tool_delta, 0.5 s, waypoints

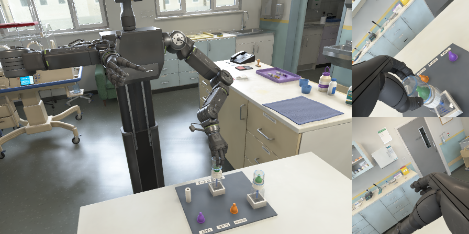R -140 187 698, 86 29 -42, -42 -7 -90, 81, tips 13 -10 103, 18 89 104, 3 90 105, -11 90 102, -24 88 86. L 126 618 819, 4 99 -13, -28 14 95, 33, tips 13 -16 104, 20 -62 106, 4 -61 105, -9 -35 47, -18 -35 43. Base. Camera 780, -3 44 90, 100 7 0

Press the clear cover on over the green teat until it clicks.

R500499500500500500500 L500502504503501501486t502474492i498515497m501513496r500500500l500500500 B500500500
